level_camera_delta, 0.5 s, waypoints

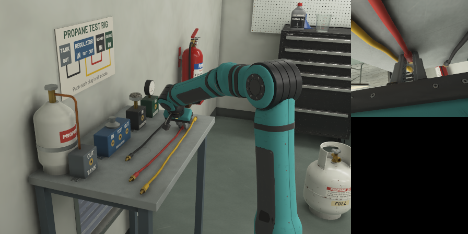R 42 633 1519, 23 77 60, -93 0 36, 14. Camera 1499, 1 36 93, 100 -1 0

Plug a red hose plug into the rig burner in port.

R493475498500487500486
